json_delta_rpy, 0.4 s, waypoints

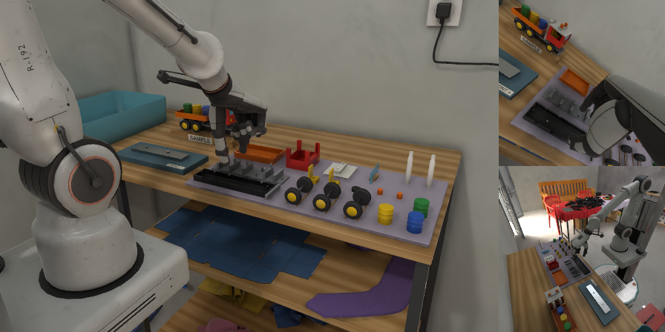R 487 -1 101, 3 1 -100, 100 4 3, 37, tips 21 26 176, 22 106 178, 9 62 105, -14 57 94, -30 55 85. Base. Camera -258 -545 465, 76 51 -40, 55 -84 -3

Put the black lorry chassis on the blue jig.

{"arm": {"position": {"x": -3.6, "y": -2.3, "z": -61.4}, "rotation": {"roll": 0.0, "pitch": -0.2, "yaw": 0.0}, "thumb": {"thumb_x": 0.2, "thumb_y": 0.3, "thumb_z": 0.7}, "index": {"index_x": -0.1, "index_y": 0.2, "index_z": 0.0}, "middle": {"middle_x": -0.3, "middle_y": 0.1, "middle_z": 0.7}, "ring": {"ring_x": -0.1, "ring_y": 0.1, "ring_z": 0.5}, "little": {"little_x": -0.2, "little_y": 0.0, "little_z": -0.2}}, "base": {"forward": 0.0, "left": -0.2, "turn_left": 0.0}}
